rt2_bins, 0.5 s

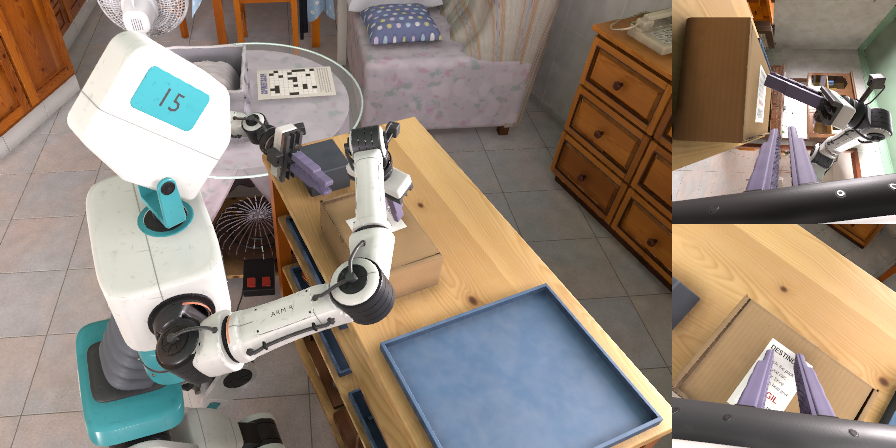R 535 -16 965, 33 17 -93, 48 -88 1, 30. L 418 82 999, 32 -95 -5, 18 0 98, 13. Base. Camera 66 -832 1856, 27 65 -71, 92 -38 0

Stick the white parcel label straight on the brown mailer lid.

0 107 127 115 128 128 128 195 127 184 161 128 128 128 229 128 128 128
